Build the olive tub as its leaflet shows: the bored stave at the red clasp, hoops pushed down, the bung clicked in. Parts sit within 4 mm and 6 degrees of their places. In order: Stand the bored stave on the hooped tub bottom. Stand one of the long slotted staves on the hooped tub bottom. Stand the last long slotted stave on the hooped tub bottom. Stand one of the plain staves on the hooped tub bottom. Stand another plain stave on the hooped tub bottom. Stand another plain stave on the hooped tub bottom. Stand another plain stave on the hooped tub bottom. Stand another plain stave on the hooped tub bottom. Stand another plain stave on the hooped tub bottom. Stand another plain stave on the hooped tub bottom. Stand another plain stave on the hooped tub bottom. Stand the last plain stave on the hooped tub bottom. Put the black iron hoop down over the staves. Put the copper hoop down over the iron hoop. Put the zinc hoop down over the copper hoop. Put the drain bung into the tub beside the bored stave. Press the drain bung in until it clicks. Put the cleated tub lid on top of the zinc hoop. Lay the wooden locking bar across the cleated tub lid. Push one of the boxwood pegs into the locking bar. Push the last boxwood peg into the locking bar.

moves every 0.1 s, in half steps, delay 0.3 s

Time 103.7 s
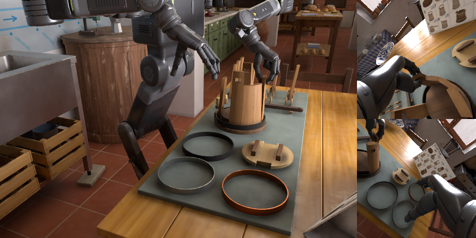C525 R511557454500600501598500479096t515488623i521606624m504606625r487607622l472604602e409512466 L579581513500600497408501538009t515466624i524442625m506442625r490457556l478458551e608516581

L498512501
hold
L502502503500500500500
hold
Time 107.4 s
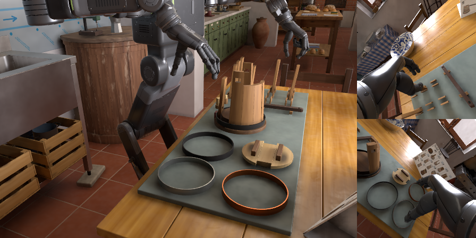C525 R511557455500600500598500479096t515488623i521606624m504606625r487607622l472604602e409512466 L622570565495600501409495542030t514476624i524431625m506431625r490460566l479460559e605509654

L534550545501500502500
L514546517
L503528501
L498510497
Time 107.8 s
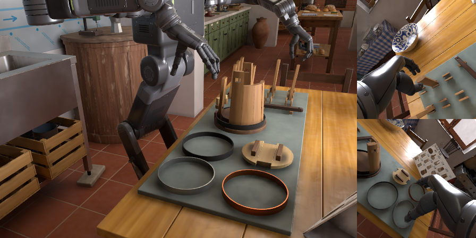C525 R511557455500600500598500479096t515488623i521606624m504606625r487607622l472604602e409512466 L635578584492600504410491542030t514476624i524431625m506431625r490460566l479460559e597512667

hold
hold
hold
hold
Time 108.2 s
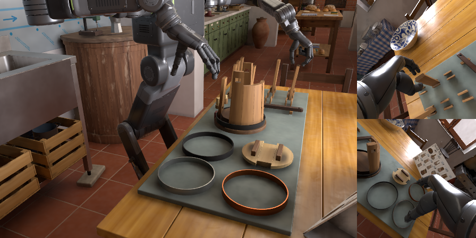C525 R511557455500600500598500479096t515488623i521606624m504606625r487607622l472604602e409512466 L636583584492600504410491543030t514476624i524431625m506431625r490460566l479460559e596513667

hold
L501498497
hold
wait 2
L502512499t501495500i500504500m500506500
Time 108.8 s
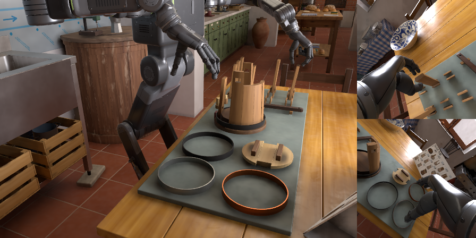C525 R511557455500600500598500479096t515488623i521606624m504606625r487607622l472604602e409512466 L636583584492600504410491543030t514476624i524431625m506431625r490460566l479460559e596513667

L502526499t501490500i500510500m500511500
L500532500t500489500i500511500m500511500
L500528500t500492500i499504500m500505500
L500518500t500497500i499504500m500503500
L500506500501500502500t501498499i499501500m500503499
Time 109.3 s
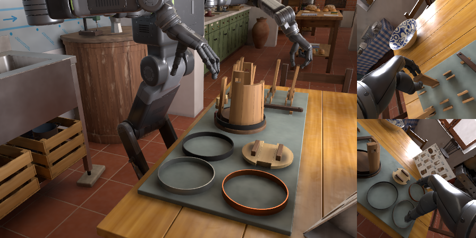C525 R511557455500600500598500479096t515488623i521606624m504606625r487607622l472604602e409512466 L636586584492600504410491542017t515470624i524437625m506438626r490460566l479460559e597514666

Lt501493497i499504498m499506497r500500497l500500498
Lt502487495i499506497m499507496
Lt501487496i499505498m499506497r500500497l501500497
Li499505499r500500497
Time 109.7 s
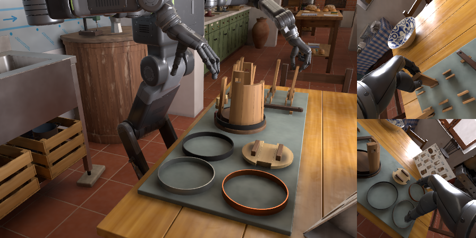C525 R511557455500600500598500479096t515488623i521606624m504606625r487607622l472604602e409512466 L636589584491599504410490542012t515468624i523441626m507442626r490460566l479460559e598514665

L500494500m500506498l501499498
L500478500r500500497l500500498
L499462498i500506498r500500497l500500498
L498450497499502498500
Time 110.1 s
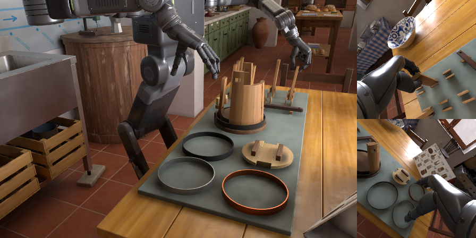C525 R511557455500600500598500479096t515488623i521606624m504606625r487607622l472604602e409512466 L636589584491599504410490542010t515466624i523441625m506442625r490460562l479460556e598514665

L497446495500508500500r500499497l500499498
L492450486500518500500
L485458477499530498500
L479470470499536498500r500499498l500499498
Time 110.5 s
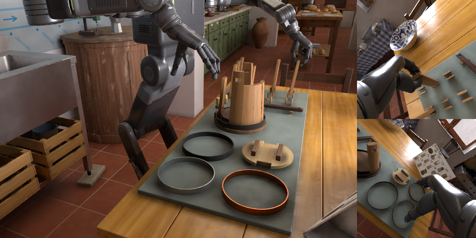C525 R511557455500600500598500479096t515488623i521606624m504606625r487607622l472604602e409512466 L636582584492600504410491543010t515466624i524441625m506442625r490460559l479460554e597513667

L480480468500538500500e507492496
L480486468500540500500e509492491
L480490468498540501500r499498499e507492492
Re500500500 L478492469497540499500e508494489
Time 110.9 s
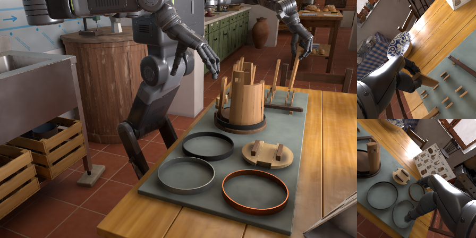C525 R511557455500600500598500479096t515488623i521606624m504606625r487607622l472604602e409512466 L633574579493600505422492561010t515466624i524441625m506442625r490459557l478459552e596513668

L478494469497540499500
L476494470499538498500
L475496468500540500500
L477496467498540501500
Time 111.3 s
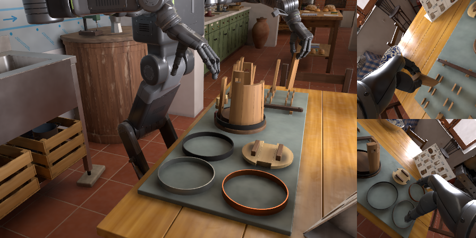C525 R511557455500600500598500479096t515488623i521606624m504606625r487607622l472604602e409511466 L628572573496600506443492581010t515466624i524441625m506442625r490457556l478458551e598511665

L477496467498540501500
L475496468498538501500
L475498468497538499500
L475498468497540499500
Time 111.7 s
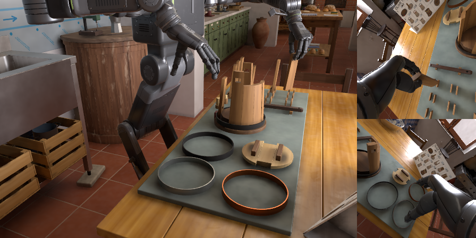C525 R511557455500600500598500479096t515488623i521606624m504606625r487607622l472604602e409511466 L624572566498600507468493594010t515466624i524441625m506442625r489457556l478458551e601510661

L475498468498540501500e517494465
L477498467500540500500e519494464
L477498467500538500500e518494462
L475500468498540501500
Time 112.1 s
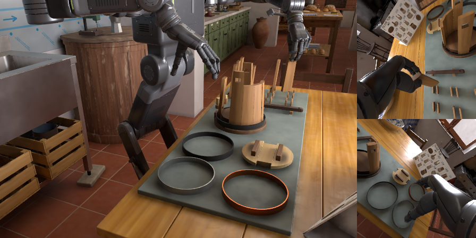C525 R511557455500600500598500479096t515488623i521606624m504606625r487607622l472604602e409511466 L619571560500600506492494600010t515466624i524441625m506442625r489457556l478458551e604510656

L475498468498540501500
L474500469498540501500
L476500470498538501500
L476500470498538501500
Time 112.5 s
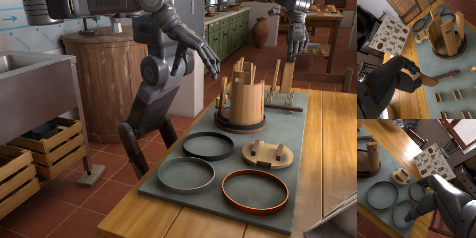C525 R511557455500600500598500479096t515488623i521606624m504606625r487607622l472604602e409512466 L614572552501600505524495597010t515466624i524441625m506442625r489457556l478458551e608509648

L476500470498538501500
L475500471498540501500
L475500471498540501500e513502449
L475500471498538501500e511500446
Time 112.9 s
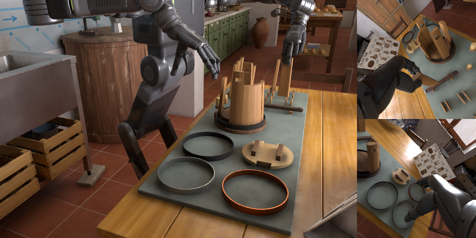C525 R511557455500600500598500479096t515488623i521606624m504606625r487607622l472604602e409512466 L609572545502600504550496586010t515466624i524441625m506442625r489457556l478458551e611510639

L475500471500538500500e508502448
L473502472500538500500e507506446
L473502472498540501500e505504442
L473502472498540501500e503506439
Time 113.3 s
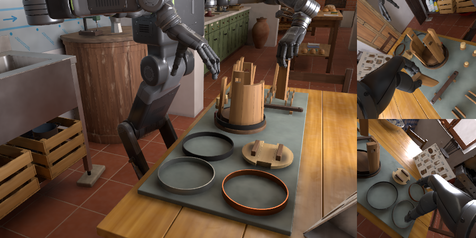C525 R511557455500600500598500479096t515488623i521606624m504606625r487607622l472604602e409512466 L604572539503600502573497569010t515466624i524441625m506442625r489457556l478458551e614511629

L473502472499538503500
L471506473501538502500
L469506474500540500500
L462508473498540501500
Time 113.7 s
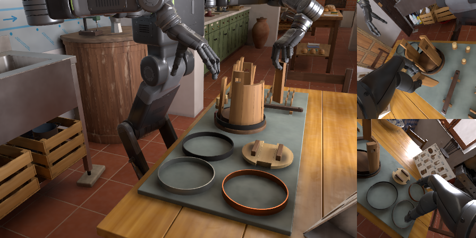C525 R511557454500600500598500479096t515488623i521606624m504606625r487607622l472604602e409512466 L598573532503600501589497545010t515466624i524441625m506442625r489457556l478458551e615512617

L456514474498536501500
L455520484500524500500
L459518493500512500500
L475512500e498500492
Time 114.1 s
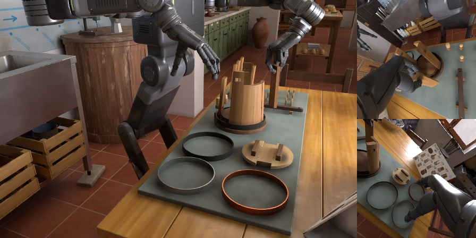C525 R511557454500600500598500479096t515488623i521606624m504606625r487607622l472604602e409512466 L592575527502600500598498522010t515466624i524441625m506442625r489457556l478458551e614515604

hold
L499498503
hold
hold
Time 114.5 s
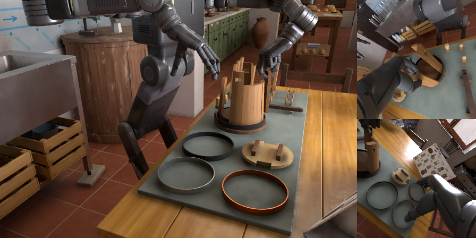C525 R511557454500600501598500479096t515488623i521606624m504606625r487607622l472604602e409512466 L584579524502600500599498510010t515466624i524441625m506442625r489457556l478458551e613517598

hold
hold
L500496504
hold
L500498504
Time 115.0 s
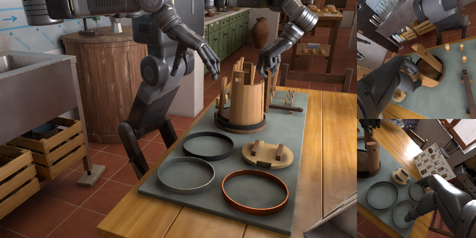C525 R511557454500600501598500479096t515488623i521606624m504606625r487607622l472604602e409512466 L584579524501600500599499510010t515466624i524441625m506442625r489457556l478458551e613517598

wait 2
L491502500500502504500t500488496i499505498m500507496
L484506500501502506500
L481506499498500508500
L486502499495500507500
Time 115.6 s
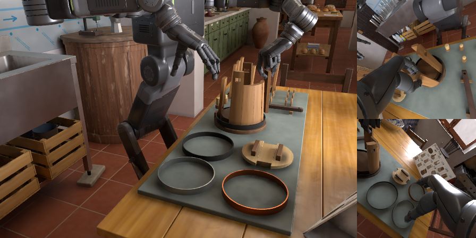C525 R511557454500600501598500479096t515488623i521606624m504606625r487607622l472604602e409512466 L584579524501600500599499510010t515466624i524441625m506442625r489457556l478458551e613517598

L488506500493500504500
L489510501495500498500
L489514501497500490500
L488518500501500486500
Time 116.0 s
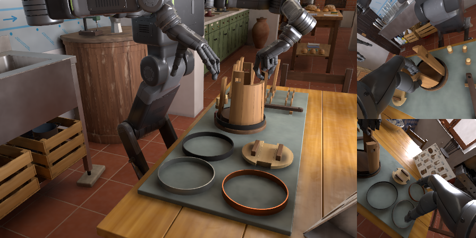C525 R511557454500600501598500479096t515488623i521606624m504606625r487607622l472604602e409512466 L581580523496600499599504509009t515466624i524442625m507442625r489457556l478458551e613519597

L490520499503500489500
L496518500503500494500
L499512503
hold
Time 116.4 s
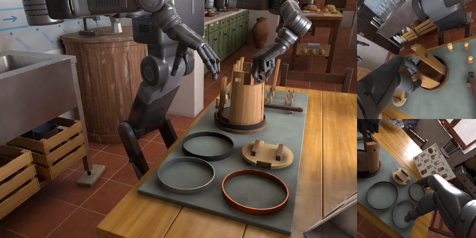C525 R511557454500600501598500479096t515488623i521606624m504606625r487607622l472604602e409512466 L579583523502600497600499509009t515466624i524442625m507442625r489457556l478458551e613519597

hold
hold
L501500502t501491498i499503499m499506498
Lt500497499i500501499m500502499
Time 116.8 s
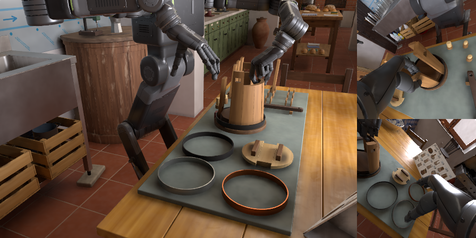C525 R511557454500600501598500479096t515488623i521606624m504606625r487607622l472604602e409512466 L578586522505600499599496509009t515466624i524442625m507442625r489457556l478458551e612520595

Lt500501500i500499500m500499500
Lt500501500i500499500m500499500
Lt500502500i500498500m500498500
Lt500502500i500497500m500497500
Lt500506500i500494500m500493500r500501501l500501501
Lt500506500i500493501m500491500r500501502l500500503
Li500494500r500502506l500501503
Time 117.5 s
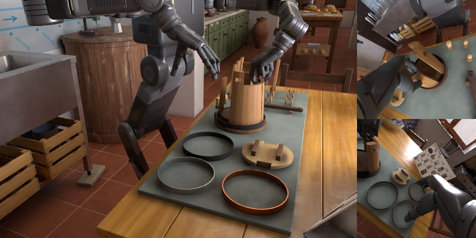C525 R511557454500600501598500479096t515488623i521606624m504606625r487607622l472604602e409512466 L578586522505600499599496509013t514468624i524440625m507440625r489457556l478458551e612520595

Lt501503500i500496500r500501504l501502506
Li500498500m499499500r501503504
Lr500501505l501500503
Ll501500502
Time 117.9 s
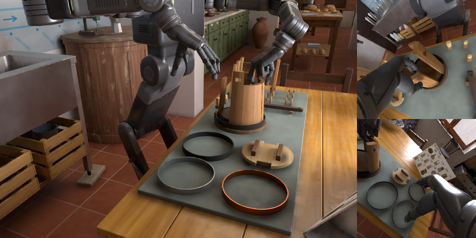C525 R511557454500600501598500479096t515488623i521606624m504606625r487607622l472604602e409512466 L578586522505600499599496509027t514474624i524433625m507432625r490458558l478459553e612520595

hold
L499494503r500500502
L499480503r500500501l500500501
L501462502500498500500e503476505
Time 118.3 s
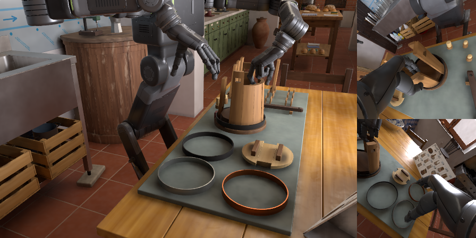C525 R511557454500600501598500479096t515488623i521606624m504606625r487607622l472604602e409512466 L578586522505600499599496509030t515475624i524431625m506431625r490460564l479460558e612520595

L507446508500494500500e505468513
L513438516500486500500e508464527
L521446525500474500500
L524460535500466500500
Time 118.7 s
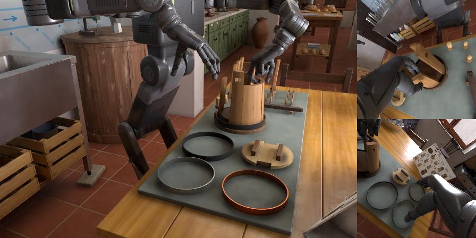C525 R511557454500600501598500479096t515488623i521606624m504606625r487607622l472604602e409512466 L578583522505600499599496510030t515475624i524431625m506431625r490460566l479461559e612518596

L527468540500462500500
L529478543501460502500
L527486544501460502500
L527490544500460500500e498484574
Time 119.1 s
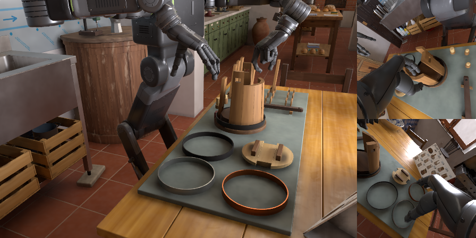C525 R511557454500600501598500479096t515488623i521606624m504606625r487607622l472604602e409513466 L582572526505600499597495526030t515475624i524431625m506431625r490460566l478460559e614512605

L525492545500462500500
L524494546500462500500
L525496548500460500500
L525496548500460500500
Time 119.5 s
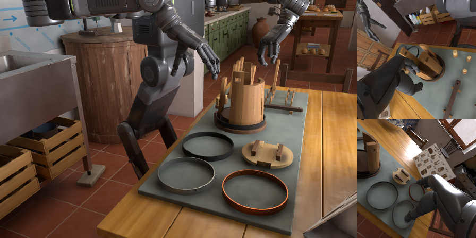C525 R511557454500600501598500479096t515488623i521606624m504606625r487607622l472604602e409512466 L587569534504600501587496549030t515475624i524431625m506431625r490460566l478460559e615509620

L524498546500462500500
L525500548500462500500
L525500548502460499500
L525498548502460499500
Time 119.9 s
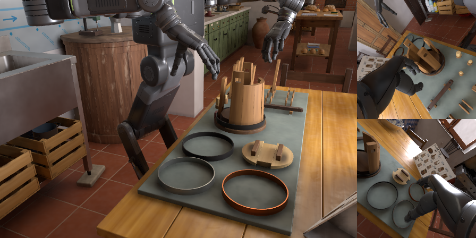C525 R511557455500600501598500479096t515488623i521606624m504606625r487607622l472604602e409512466 L592568545504600502567496574030t515475624i524431625m506431625r490460566l478460559e612508636

L525498548500460500500
L525500550500462500500
L525500550501462502500
L525500548503462501500
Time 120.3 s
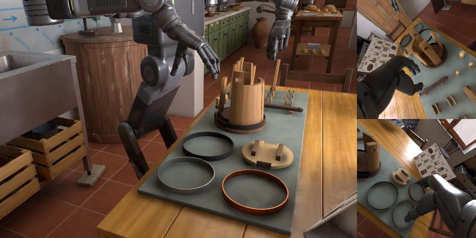C525 R511557455500600501598500479096t515488623i521606624m504606625r487607622l472604602e409512466 L597568555503600504544495590030t515475624i524431625m506431625r490460566l478460559e607509650

L525500548502460499500
L523502549500460500500
L523502549500460500500
L525502548503462501500
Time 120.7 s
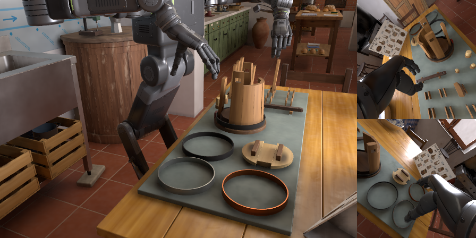C525 R511557455500600500598500479096t515488623i521606624m504606625r487607622l472604602e409512466 L602568565501600505517495598030t515475624i524431625m506431625r490460566l478460559e600511663

L525500548503462501500
L525502550500460500500
L523502549500460500500
L523502549503462501500
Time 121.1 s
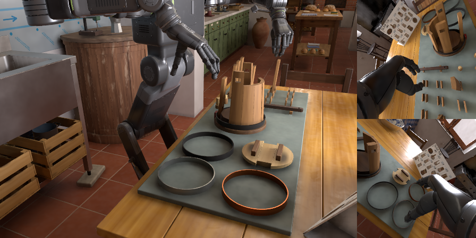C525 R511557455500600500598500479096t515488623i521606624m504606625r487607622l472604602e409512466 L606569574500600505492495600030t515475624i524431625m506431625r490460566l478460559e591513673

L523502549503462501500
Re500498500 L523504549500462500500e460514527
L522504547500460500500
L524504546500460500500
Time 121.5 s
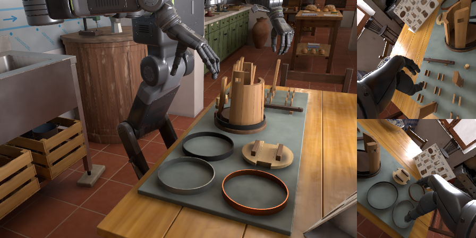C525 R511557455500600500598500479096t515488623i521606624m504606625r487607622l472604602e409512466 L612569586498600505461494592030t515475624i524431625m506431625r490460566l478460559e582514680

L522508547503460501500
L522508547503462501500
L522510547502462499500
L522516547500460500500e471508514
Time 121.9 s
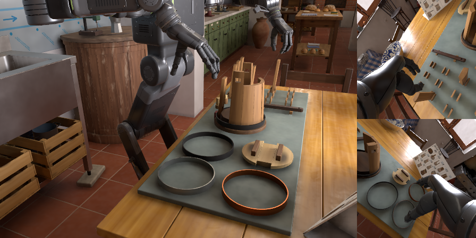C525 R511557455500600500598500479096t515488623i521606624m504606625r487607622l472604602e409512466 L616570596496600504437494577030t515475624i524431625m506431625r490460566l478460559e574516686

L519526547500462500500e473508513
L517536543500466500500e481506506
L510544526502476499500e494504501
L505544509
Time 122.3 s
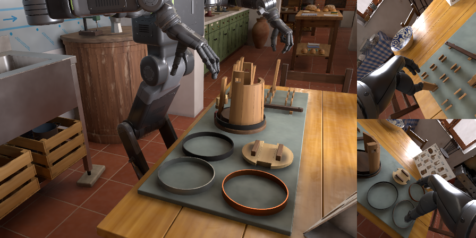C525 R511557455500600500598500479096t515488623i521606624m504606625r487607622l472604602e409512466 L620572605495600504420494560030t515475624i524431625m506431625r490460566l478460559e568517689

L502530499
L502510499501500502500
L501500497
L501498497500500500500
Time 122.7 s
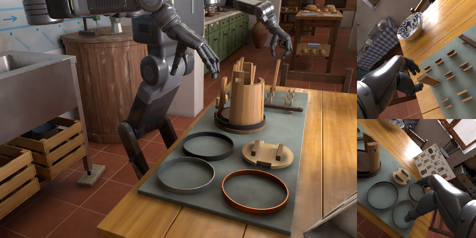C525 R510557455500600500598500479096t515488623i521606624m504606625r487607622l472604602e409512466 L622581613494600503409494541030t515475624i524431625m506431625r490460566l478460559e566518690

hold
L502500499t500499500i500502500m500503500
L503512498t500493500i500508500m500508500
L503524496t500490500i500511500m500512500
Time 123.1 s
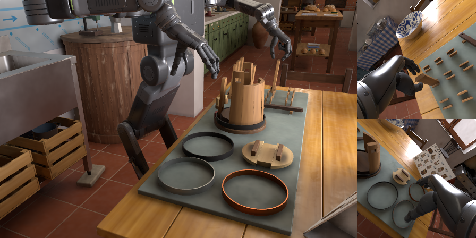C525 R511557455500600500598500479096t515488623i521606624m504606625r487607622l472604602e409512466 L622583613494600503409493541030t515475624i524431625m506431625r490460566l478460559e566518690

L503530496t500490500i500510500m500505500
L503528496t500498501i500505500m500505500
L503518496t500502500i499500500m500501500
Lt500496499i499502499m500504499r500499499l501500499
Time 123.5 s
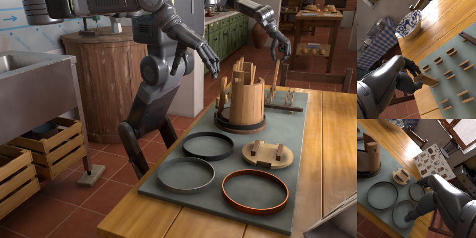C525 R510557455500600500598500479096t515488623i521606624m504606625r487607622l472604602e409512466 L622586612494600503409493541014t515468624i524439625m506439625r490460566l478460559e567518689

L500502500t501489496i499504498m500505498r500500497l500500497
L500500500t501486495i499506497m500505497l501500497
Li499506498r500500497
Li499507498m500507497r500500497l501499498
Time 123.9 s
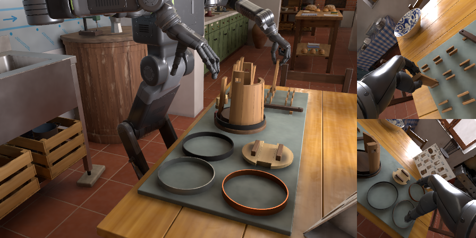C525 R511557455500600500598500479096t515488623i521606624m504606625r487607622l472604602e409512466 L623589612494600503409493541012t515468624i523441625m506441625r490460565l479460559e569517689

L503500496l501500498
L503500494t501488497r500500497l500500498
Lm499506498r500500497l500500498
hold
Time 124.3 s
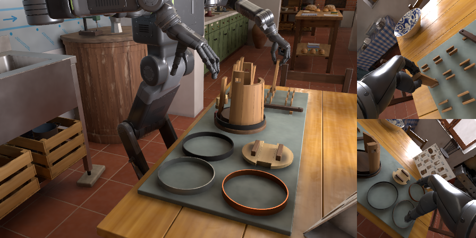C525 R511557455500600500598500479096t515488623i521606624m504606625r487607622l472604602e409512466 L623589612494600503409493541010t515466623i523442625m507442625r490460562l479460556e569517689

Lt502487496r500499497l500499498
hold
hold
Lr500499499l500499499
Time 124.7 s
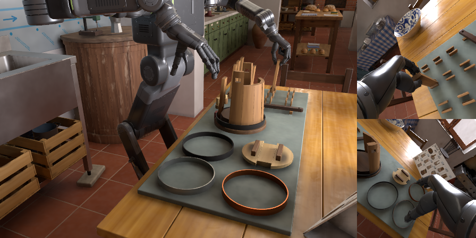C525 R510557455500600500598500479096t515488623i521606624m504606625r487607622l472604602e409512466 L623589612494600503409493541009t515466624i524442625m506442625r490460559l479460553e570517688

L502490499
L500472500
L499454498r500498499l500500499
L499446494500504500500e486506508
L495448482500514500500
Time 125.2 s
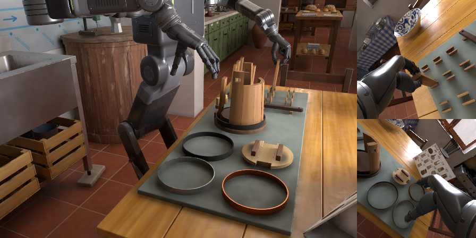C525 R511557455500600500598500479096t515488623i521606624m504606625r487607622l472604602e409512466 L623589612494600503409493541009t515466624i524442625m506442625r490459557l478459552e570517688

L488458466499526498500
L484468454499534498500
L482476448499538498500
L479484445500538500500
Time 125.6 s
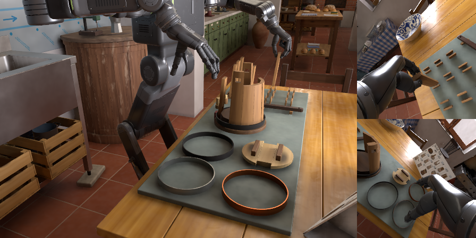C525 R510557455500600500598500479096t515488623i521606624m504606625r487607622l472604602e409512466 L622579610494600503411494545009t515466624i524442625m506442625r490457556l478458551e567518689

L476490445498540501500
L476492445498540501500
L479492445497540499500
L476494445497538499500
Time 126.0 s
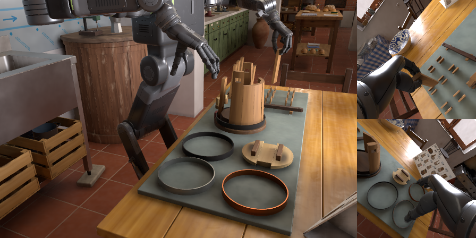C525 R511557455500600500598500479096t515488623i521606624m504606625r487607622l472604602e409512466 L618574601496600504425495566009t515466624i524442625m506442625r490457556l478458551e572517687

L476496445500538500500
L475496443500540500500
L476498445497540499500
L474498446497538499500
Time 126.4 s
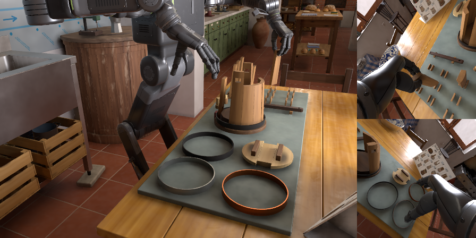C525 R511557455500600500598500479096t515488623i521606624m504606625r487607622l472604602e409512466 L613572589498600503447496585009t515466624i524442625m506442625r490457556l478458551e579515683

L474498446498538501500
L473498444498540501500
L473500444498540501500
Re498500501 L472500445498540501500e543486446
